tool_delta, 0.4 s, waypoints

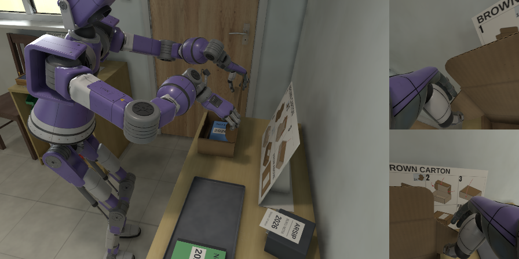R 131 570 875, 35 90 27, 72 -7 -69, 45, tips 15 17 124, 22 76 125, 5 77 125, -12 73 121. L 196 567 1139, 8 100 2, -95 8 -30, 34, tips 15 -23 124, 19 -72 125, 4 -71 125, -12 -72 121. Base. Camera 774, 0 57 82, 100 0 0

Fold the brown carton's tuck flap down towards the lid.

R507514464506490478504t500498500i500502500m499501500r500506500 L501491420500501515502t500501500i502499500m500500500r500499500 B500500500
